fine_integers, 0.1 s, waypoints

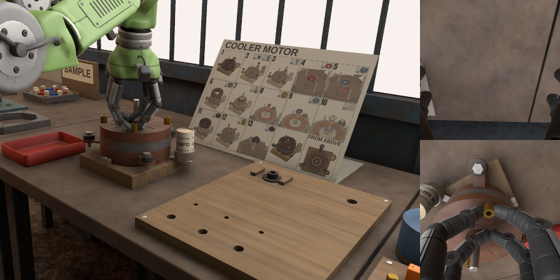R 378 29 101, 2 17 -99, -99 15 0, 7, tips 18 -13 146, 18 11 146, -18 5 145, -18 -5 145. L 522 358 125, 0 0 -100, -31 95 0, 126, tips 19 86 139, 18 -86 139, -18 -86 139, -18 86 139. Base. Camera 81 -681 307, 54 79 -30, 83 -55 6
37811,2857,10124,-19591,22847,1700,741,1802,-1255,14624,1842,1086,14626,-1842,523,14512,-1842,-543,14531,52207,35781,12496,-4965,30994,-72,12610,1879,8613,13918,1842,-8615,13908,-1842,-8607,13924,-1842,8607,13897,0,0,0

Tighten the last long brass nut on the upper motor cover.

38529,2454,10164,-13028,26851,1035,0,1822,55,14026,1842,-872,13666,-1842,-1133,13675,-1842,1133,13693,52211,35745,12521,-4974,31027,25,12610,1879,8671,13892,1842,-8671,13928,-1842,-8544,13965,-1842,8652,13907,53,28,2
